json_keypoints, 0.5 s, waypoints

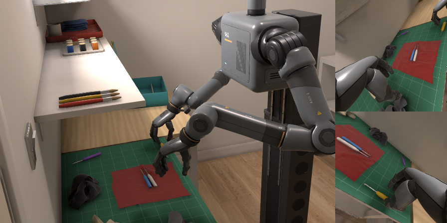R 354 -240 837, -3 0 -100, 100 -9 -3, 29, tips 17 24 124, 26 70 125, 6 70 125, -15 70 121. L 438 193 944, 0 0 -100, -80 60 0, 50, tips 17 -13 124, 27 -80 125, 6 -80 125, -16 -80 121. Base. Camera 732 1206 1581, -25 -89 -38, -95 29 -6
{"right": {"points": [357.5, -239.8, 956.5, 329.8, -237.9, 837.2, 379.0, -242.5, 836.0], "thumb": [16.5, 24.0, 123.7], "index": [25.6, 69.9, 125.0], "middle": [5.6, 69.9, 124.6], "ring": [-14.6, 70.1, 121.1]}, "left": {"points": [437.5, 193.0, 1063.9, 409.5, 213.7, 943.8, 465.6, 171.3, 944.0], "thumb": [16.7, -13.3, 123.5], "index": [26.6, -79.9, 124.8], "middle": [5.6, -80.3, 124.7], "ring": [-15.6, -80.4, 120.9]}, "base": [0.0, 0.0, 0.000]}

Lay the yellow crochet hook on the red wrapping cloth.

{"right": {"points": [358.7, -241.7, 917.2, 330.0, -240.0, 798.1, 379.3, -244.6, 796.5], "thumb": [16.7, 24.1, 123.8], "index": [25.3, 69.1, 124.9], "middle": [5.6, 69.1, 124.6], "ring": [-14.4, 69.6, 121.1]}, "left": {"points": [437.6, 193.0, 1063.9, 409.8, 213.5, 943.8, 465.5, 171.4, 944.0], "thumb": [16.6, -13.6, 123.5], "index": [26.8, -80.5, 124.8], "middle": [5.6, -80.1, 124.7], "ring": [-15.7, -80.2, 120.9]}}
